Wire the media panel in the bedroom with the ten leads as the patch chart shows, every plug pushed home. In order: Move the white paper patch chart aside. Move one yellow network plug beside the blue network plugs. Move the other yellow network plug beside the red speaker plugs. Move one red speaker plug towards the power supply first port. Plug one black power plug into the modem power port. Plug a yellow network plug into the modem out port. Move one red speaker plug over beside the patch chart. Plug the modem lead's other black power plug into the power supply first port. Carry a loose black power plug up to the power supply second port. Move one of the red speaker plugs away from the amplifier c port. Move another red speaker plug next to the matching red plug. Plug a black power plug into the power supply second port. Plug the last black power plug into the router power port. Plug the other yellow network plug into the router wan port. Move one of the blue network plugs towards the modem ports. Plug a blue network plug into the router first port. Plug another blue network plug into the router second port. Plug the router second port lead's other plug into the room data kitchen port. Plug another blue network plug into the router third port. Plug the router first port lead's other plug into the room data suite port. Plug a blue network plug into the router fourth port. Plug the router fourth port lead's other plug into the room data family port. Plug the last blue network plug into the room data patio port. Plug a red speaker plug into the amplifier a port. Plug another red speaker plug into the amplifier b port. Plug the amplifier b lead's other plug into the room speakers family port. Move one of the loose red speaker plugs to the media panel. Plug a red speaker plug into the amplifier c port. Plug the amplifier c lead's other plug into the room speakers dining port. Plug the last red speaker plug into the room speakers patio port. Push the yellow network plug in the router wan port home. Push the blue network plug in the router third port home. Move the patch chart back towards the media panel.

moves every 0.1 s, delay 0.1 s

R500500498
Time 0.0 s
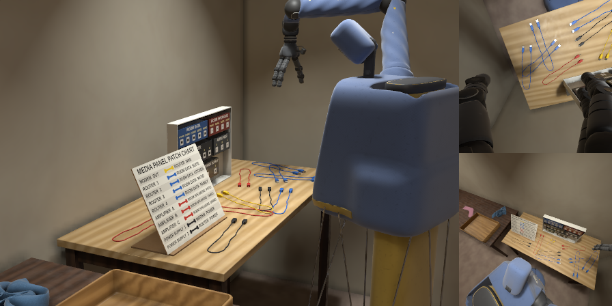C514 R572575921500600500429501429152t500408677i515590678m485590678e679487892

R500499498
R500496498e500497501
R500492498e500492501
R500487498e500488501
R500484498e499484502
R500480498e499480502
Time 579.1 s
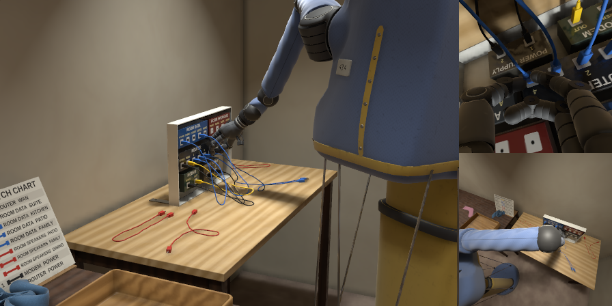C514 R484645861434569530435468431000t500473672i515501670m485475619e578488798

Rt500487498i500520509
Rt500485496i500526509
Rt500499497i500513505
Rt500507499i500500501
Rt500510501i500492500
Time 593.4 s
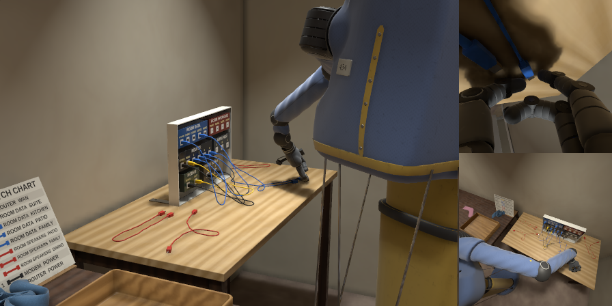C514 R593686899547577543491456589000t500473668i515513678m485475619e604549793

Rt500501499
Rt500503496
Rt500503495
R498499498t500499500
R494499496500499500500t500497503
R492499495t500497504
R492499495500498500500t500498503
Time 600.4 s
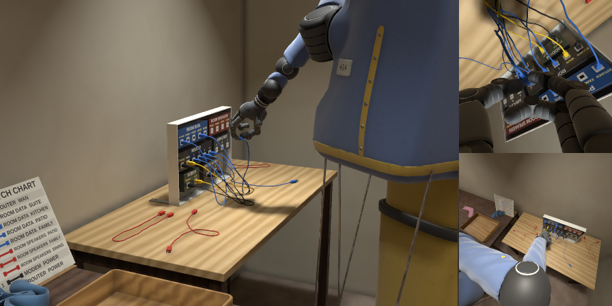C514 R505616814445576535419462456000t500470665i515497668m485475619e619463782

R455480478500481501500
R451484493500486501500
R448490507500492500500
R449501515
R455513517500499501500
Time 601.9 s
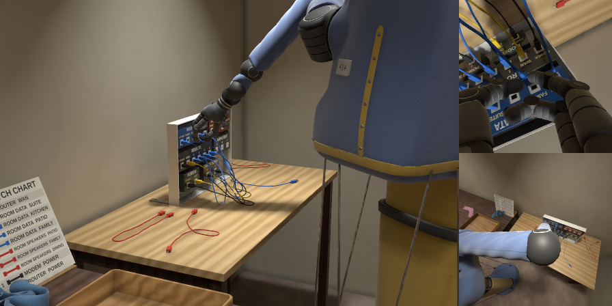C514 R468621815437575521433461437000t500470665i515497668m485475619e593472793

hold
R496500500500502499500
R493500502500503499500
R491501503501504498500
R491501503501503498500
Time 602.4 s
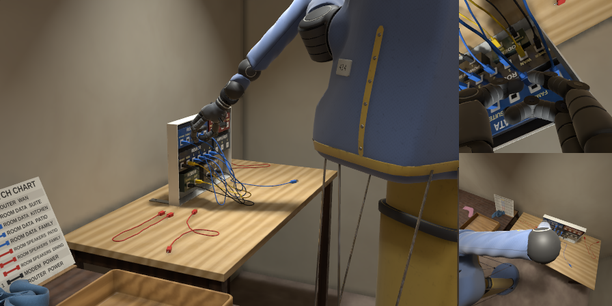C514 R466621816440576523430463439000t500470665i515497668m485475619e590472793

R492501501500502499500
R496501501
R497500500
R497500500
R496500500
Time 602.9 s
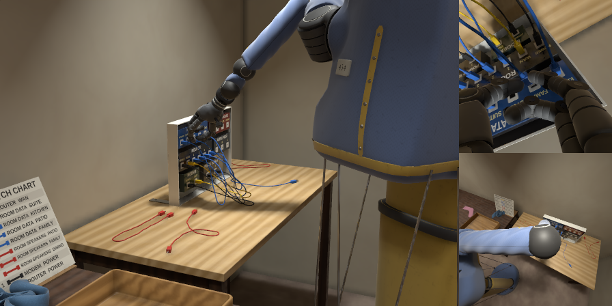C514 R464621817441577524428463441000t500470665i515497668m485475619e587472794

R495500500
R496500500500500499500
R496500500
hold
hold
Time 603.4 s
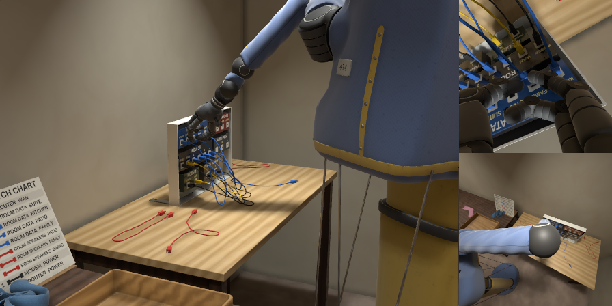C514 R464621817442578524428464441000t500469665i515497668m485475619e586472794

R498500499
R499500499
R498500499500499500500
hold
R498499499502500503500
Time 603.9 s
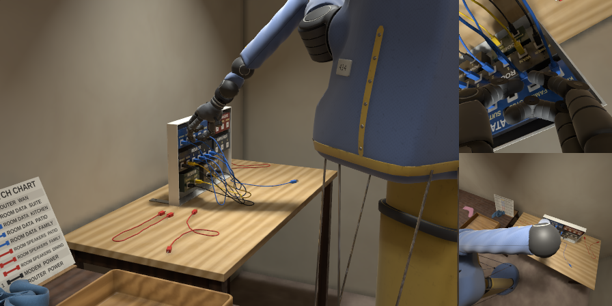C514 R464621817442578524428464441000t500469665i515497668m485475619e586471793

R498500499504500507500e511515503
R499500499505500510500
R500500500505500510500
hold
hold
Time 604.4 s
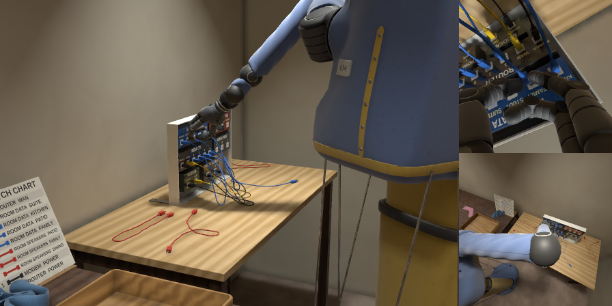C514 R464621817433569529432459439000t500470665i515497668m485475619e593477794

hold
R499500498
R501500497
R505500495
R508500494
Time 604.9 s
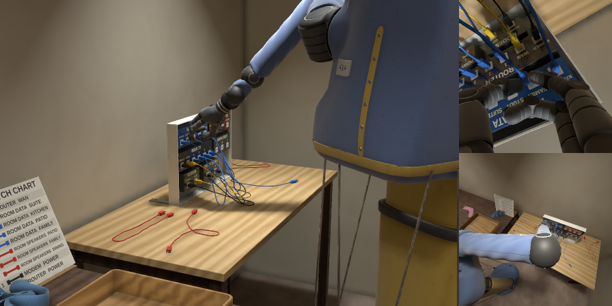C514 R464621817433568529432459439000t500470665i515497668m485475619e594478794

R509500494
R507501495
R504501496
R502501497
R501501498
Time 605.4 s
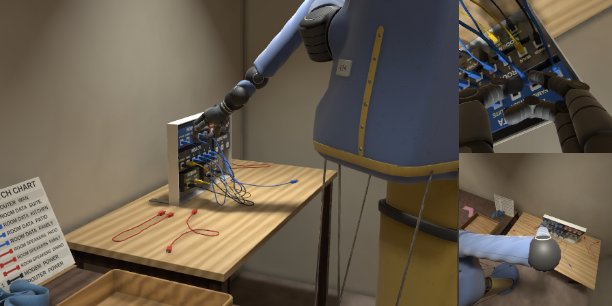C514 R468621815433568529432459439000t500470665i515497668m485475619e596477793

hold
hold
hold
R496500500500498499500
R493500501499497498500
R491500501498497497500
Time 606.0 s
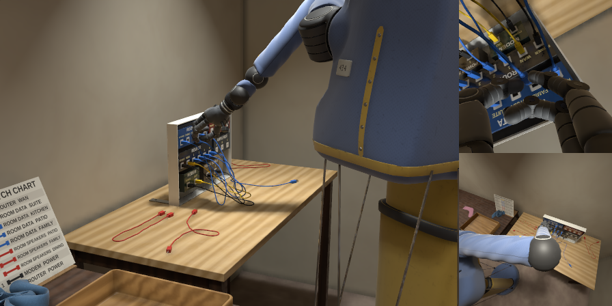C514 R467621815433569527433459438000t500470665i515497668m485475619e596477793

R491500501499498497500
R493500501499498498500
R495501501500499499500
R496500501
R497500500
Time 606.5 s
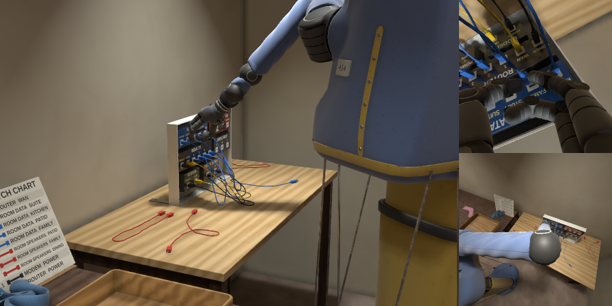C514 R464621817434571524434461436000t500470665i515497668m485475619e592475794

R497500500500500499500
hold
R497500499
hold
hold
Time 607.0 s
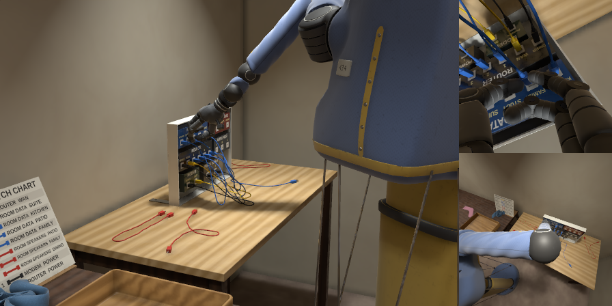C514 R463621817435572524433461436000t500470665i515497668m485475619e590475794

hold
R498500499500500500500
R498500499499500499500
hold
R497500499
R497500499501500502500
R498500499502500504500
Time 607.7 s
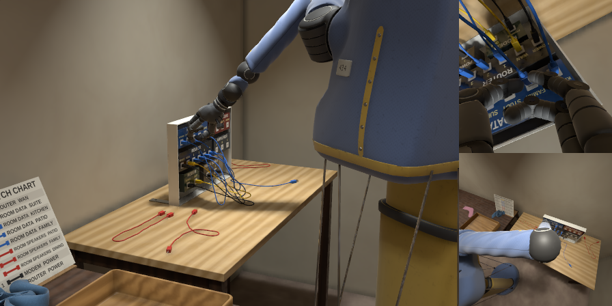C514 R463621817436573523433461437000t500470665i515497668m485475619e590475794

R499500499503500505500
R498500499503500505500
R499500499
hold
hold
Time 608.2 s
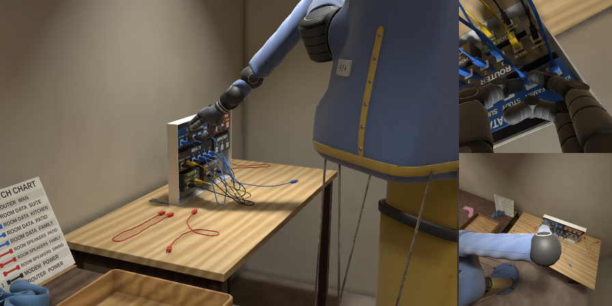C514 R463621817431568526435459436000t500470665i515497668m485475619e593477794

Rt500509499
Rt500517503
hold
Rt500518501
hold
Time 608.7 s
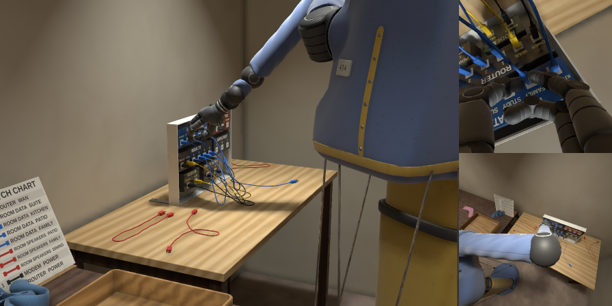C514 R463620817431568526435459436000t500470671i515498669m485475619e593477794

hold
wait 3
R494501499
R492501500
R490501501
R489501502
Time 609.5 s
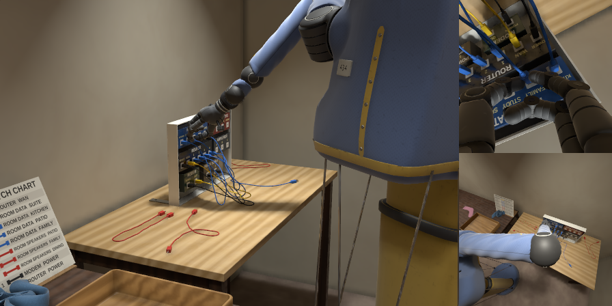C514 R463620818432568526435460436000t500471672i515498669m485475619e592477794

R488501502
R489502502
hold
hold
hold
